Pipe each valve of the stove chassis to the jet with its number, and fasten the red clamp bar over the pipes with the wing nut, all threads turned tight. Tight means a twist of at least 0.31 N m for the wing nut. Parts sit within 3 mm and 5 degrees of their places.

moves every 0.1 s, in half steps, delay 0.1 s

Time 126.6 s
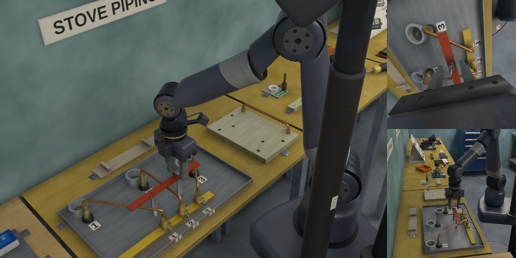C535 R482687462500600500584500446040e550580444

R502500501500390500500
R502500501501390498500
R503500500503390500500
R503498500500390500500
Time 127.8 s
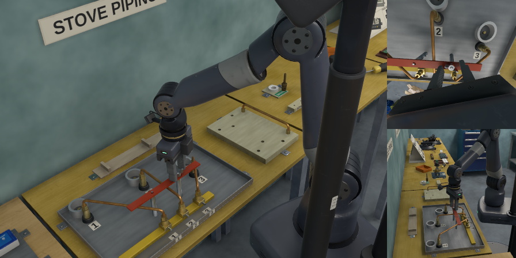C535 R482687462500600500542500591040e550580444

hold
hold
R502500501
hold
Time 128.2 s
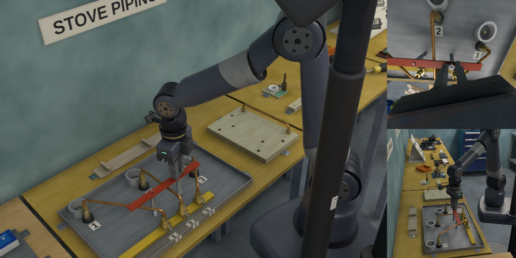C535 R482687462501600500542500591014e550580444

hold
hold
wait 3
R502500501499532502500
R502500501499566502500
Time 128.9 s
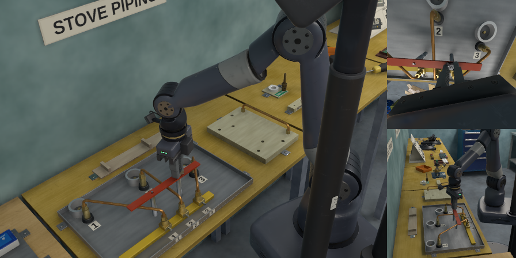C535 R482687462500600500544500590013e550580444

R502500501499588502500
R502500501499600502500
R500500500499606502500
R500500500499606502500
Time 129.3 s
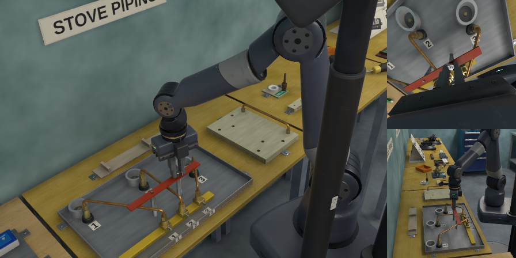C535 R482687462500600500595500532013e550580444

R500500500499608502500
R500500500499608502500
R499500502500608503500
R499500502500608503500
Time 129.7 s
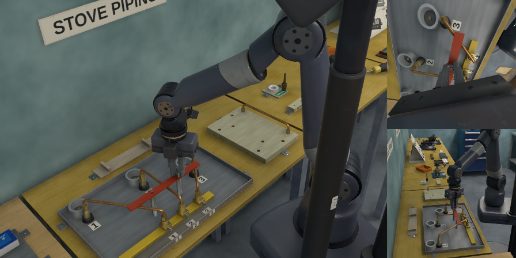C535 R482687462501600500593499462013e550580444

R499500502499610502500
R499500502499608502500
R499500502500598503500
R499500502500584503500
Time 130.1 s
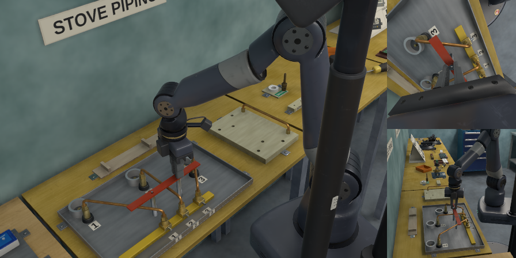C535 R482687462501600500541500409013e550580444

R499500502500554503500
R502500501500488500500
hold
hold
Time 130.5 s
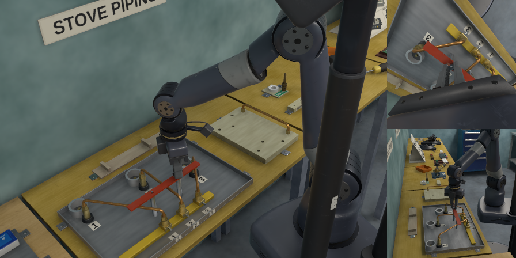C535 R482687462501600500525500403013e550580444

hold
hold
R502500501500514500500
R502500501500532500500
R502500501500540500500
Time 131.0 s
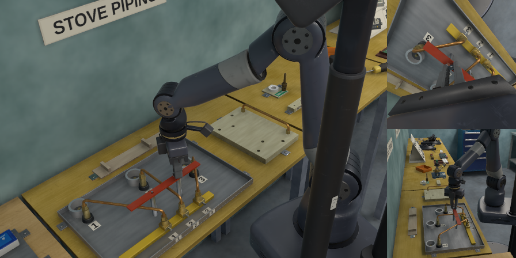C535 R482687462501600500519500402013e550580444

R502500501500542500500
R502500501500496500500
hold
hold
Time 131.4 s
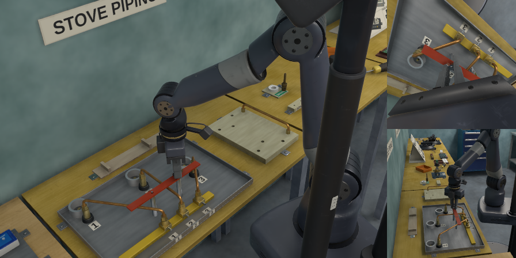C535 R482687462501600500511500401013e550580444

hold
hold
R502500501500514500500
R502500501500530500500
R502500501500540500500
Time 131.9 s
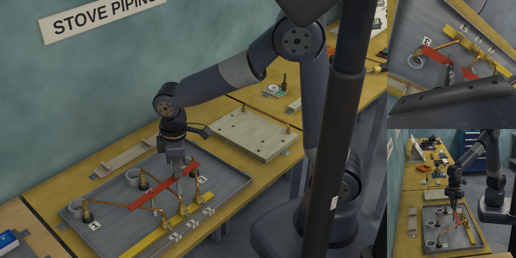C535 R482687462501600500503500400014e550580444

R502500501500544500500
R502500501500490500500
hold
hold
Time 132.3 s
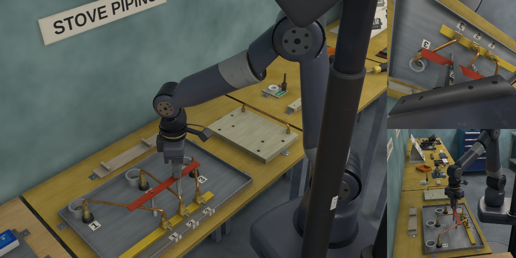C535 R482687462501600500500500400013e550580444

hold
hold
R502500501500514500500
R502500501500530500500
R502500501500540500500
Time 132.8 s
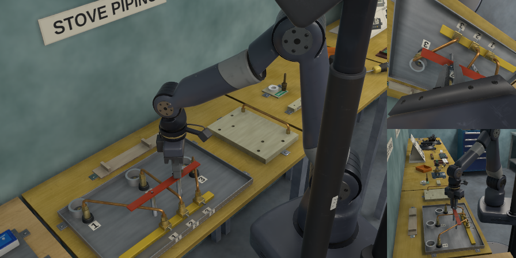C535 R482687462501600500492500400014e550580444

R502500501500542500500
R502500501500492500500
hold
hold
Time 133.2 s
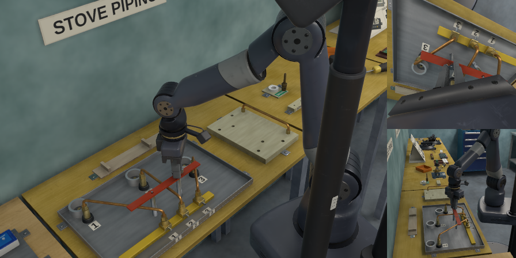C535 R482687462501600500489500401013e550580444

hold
hold
R502500501500516500500
R502500501500532500500
R502500501500540500500
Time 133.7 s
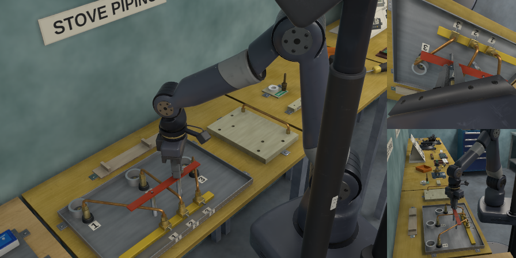C535 R482687462501600500483500401014e550580444

R502500501500544500500
R502500501500490500500
hold
hold
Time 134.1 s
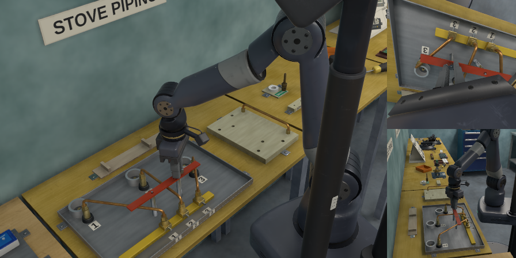C535 R482687462501600500479500402013e550580444

hold
hold
R502500501500514500500
R502500501500530500500
R502500501500540500500
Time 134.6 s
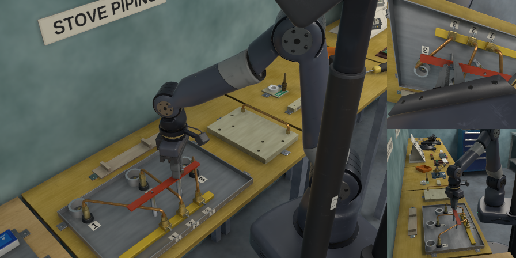C535 R482687462501600500471500404014e550580444

R502500501500544500500
R502500501500492500500
hold
hold
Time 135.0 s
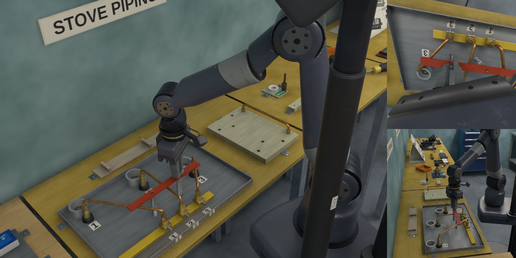C535 R482687462501600500468500405013e550580444

hold
hold
R502500501500514500500
R502500501500532500500
R502500501500542500500
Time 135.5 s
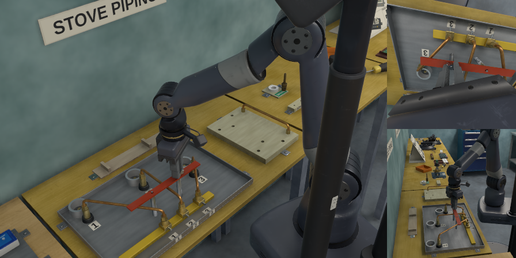C535 R482687462501600500461500408014e550580444

R502500501500544500500
R502500501500490500500
hold
hold
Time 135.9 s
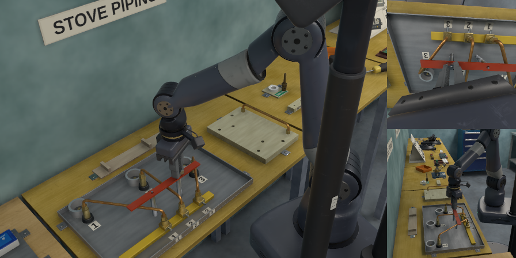C535 R482687462501600499459500409013e550580444

hold
hold
R502500501500514500500
R502500501500532500500
R502500501500540500500
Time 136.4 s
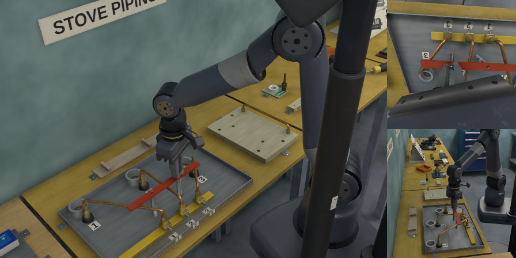C535 R482687462501600500452500412014e550580444

R502500501500544500500
R502500501500492500500
hold
hold
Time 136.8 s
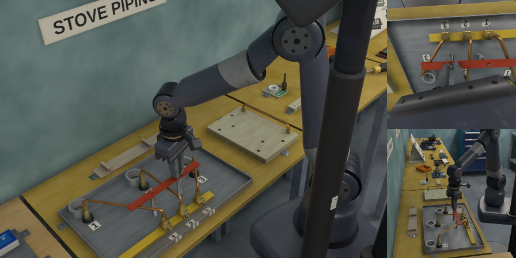C535 R482687462501600500450500413013e550580444

hold
hold
R502500501500514500500
R502500501500530500500
R502500501500542500500
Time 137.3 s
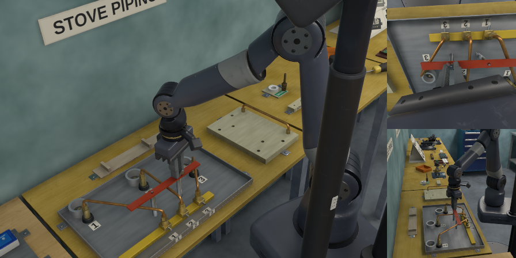C535 R482687462501600500444500417014e550580444

R502500501500546500500
R502500501500490500500
hold
hold
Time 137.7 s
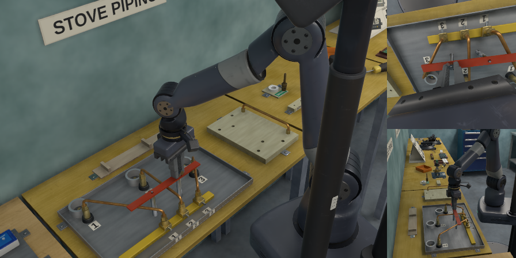C535 R482687462501600500443500418013e550580444

hold
hold
R502500501500514500500
R502500501500530500500
R502500501500540500500
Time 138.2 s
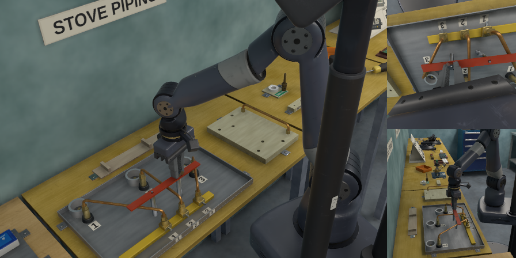C535 R482687462501600500437501422014e550580444

R502500501500546500500
R502500501500490500500
hold
hold
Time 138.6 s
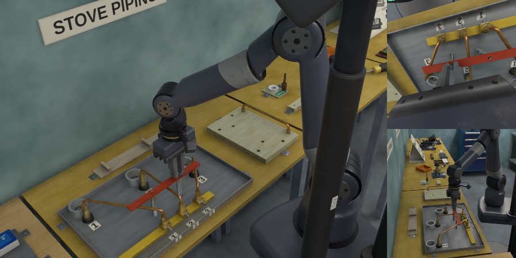C535 R482687462501600500436500423013e550580444

hold
hold
R502500501500516500500
R502500501500532500500
R502500501500540500500
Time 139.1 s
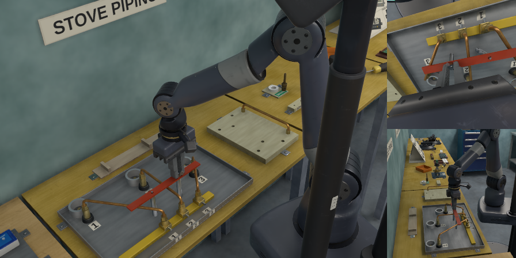C535 R482687462501600500430501428014e550580444

R502500501500500500500
hold
hold
hold
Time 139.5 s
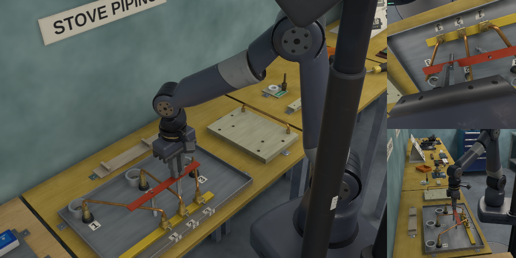C535 R482687462501600500431501428013e550580444

hold
R502500501500504500500
R502500501500518500500
R502500501500534500500
R502500501500546500500
R502500501500496500500
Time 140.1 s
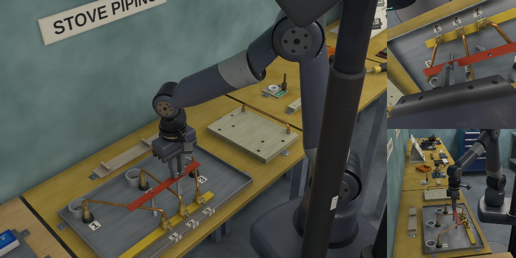C535 R482687462501600500422501437014e549580444

R502500501500480500500
hold
hold
hold
R502498501500516500500
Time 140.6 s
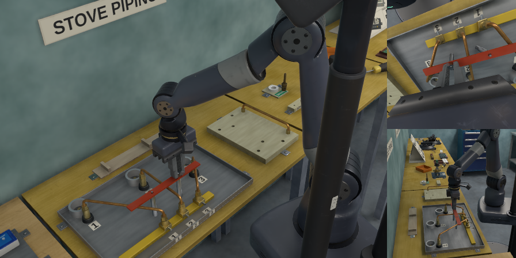C535 R482687462501600500427501431013e549580444

R502498501500532500500
R502498501500542500500
R502498501500498500500
hold
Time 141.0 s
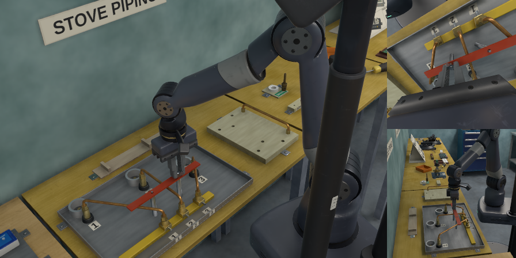C535 R482687462501600499422501437014e549580444

hold
hold
hold
R502498501500516500500
R502498501500534500500
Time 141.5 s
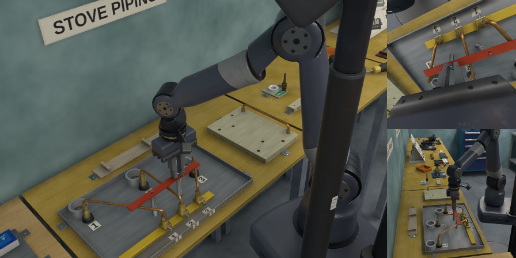C535 R482687462502600499422501437013e549580444

R502498501500546500500
R502498501500494500500
hold
R502498501500494500500
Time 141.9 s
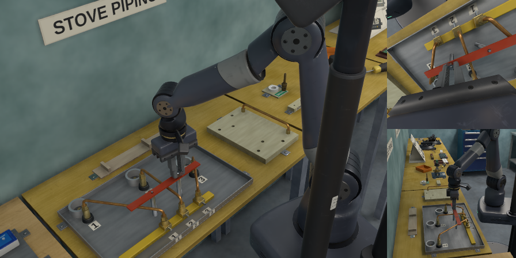C535 R482687462502600499421501439013e549580444

hold
hold
R502498501500516500500
R502498501500534500500
R502498501500544500500
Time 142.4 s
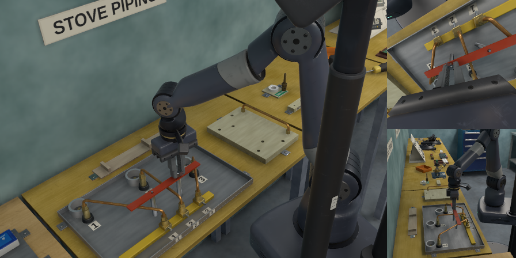C535 R482687462502600499418501442014e549580444

R502498501500498500500
hold
hold
R502498501500500500500
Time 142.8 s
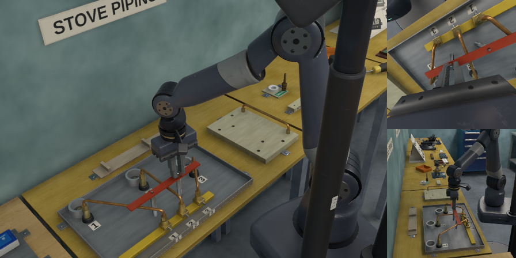C535 R482687462502600499418501443013e549580444

hold
R502498501500502500500
R502498501500516500500
R502498501500532500500
R502498501500544500500
R502498501500496500500
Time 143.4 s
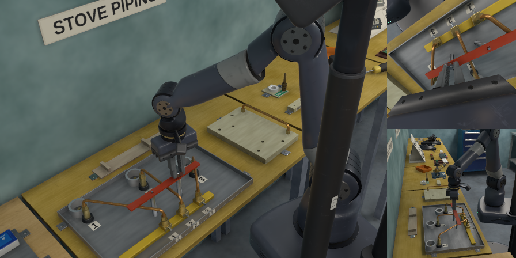C535 R482687462502600499415501448014e549580444

hold
hold
hold
hold
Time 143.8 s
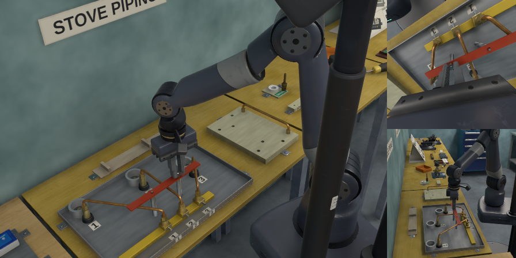C535 R482687462502600499417501444013e549580444

R502498501500522500500
R502498501500538500500
R502498501500548500500
R502498501500496500500
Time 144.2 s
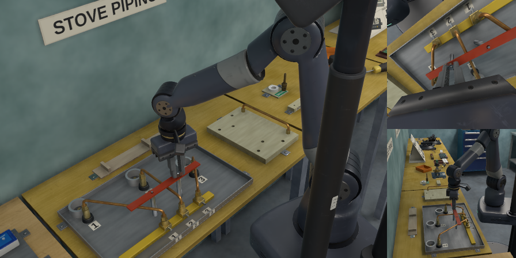C535 R482687462502600499411501454015e549580445

hold
hold
hold
hold
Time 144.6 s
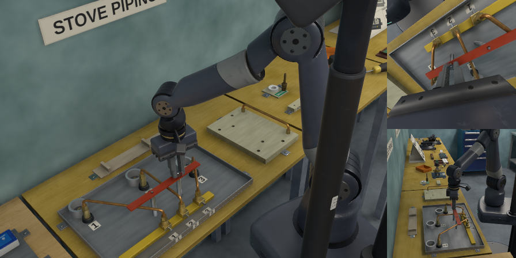C535 R482687462502600499415501447013e549580445

R502498501500522500500
R502498501500538500500
R502498501500548500500
R502498501500496500500
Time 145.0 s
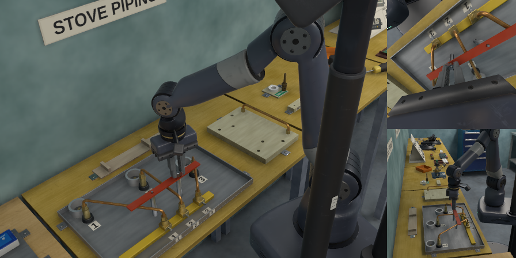C535 R482687462502600499410502457015e549580445

hold
hold
hold
hold
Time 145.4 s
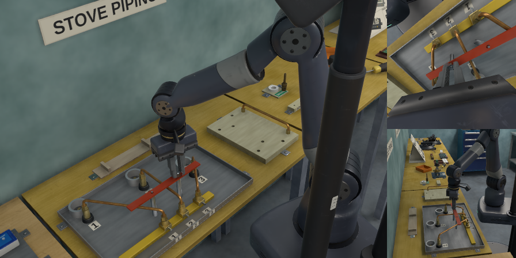C535 R482687462502600499413502450013e549580445

R502498501500522500500
R502498501500538500500
R502498501502548501500
R502498501500496500500
